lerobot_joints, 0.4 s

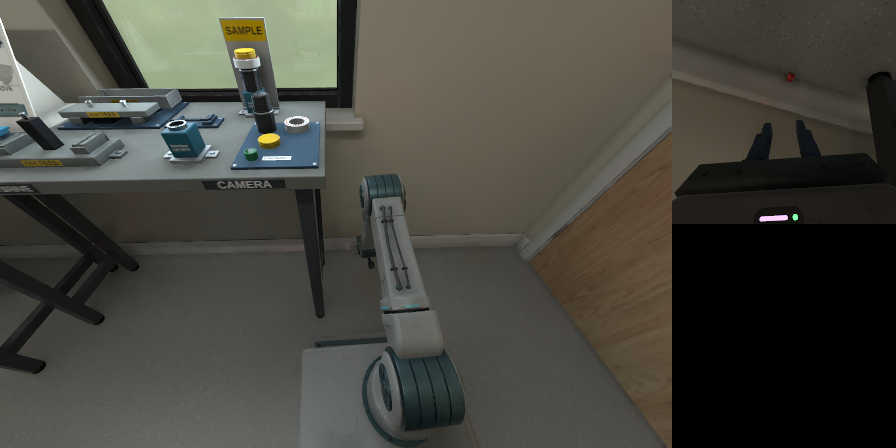R joints -1 67 -3 103 -2 -35 -17, 675 -17 187, 70 -2 -71, -24 94 -26, 34. Torso joints 24. Base. Camera 3 145 1036, 69 -5 -73, -7 -100 0
{"j1.pos": -1.2, "j2.pos": 67.5, "j3.pos": -3.4, "j4.pos": 103.5, "j5.pos": -2.4, "j6.pos": -35.5, "j7.pos": -16.6, "grip.pos": 31, "t1.pos": 24.2, "forward.pos": 0.0, "left.pos": 0.0, "turn_left.pos": 0.0}

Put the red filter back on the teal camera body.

{"j1.pos": 3.7, "j2.pos": 72.0, "j3.pos": 3.6, "j4.pos": 99.3, "j5.pos": 2.4, "j6.pos": -36.5, "j7.pos": 16.7, "grip.pos": 31, "t1.pos": 22.8, "forward.pos": 0.0, "left.pos": 0.0, "turn_left.pos": 0.0}
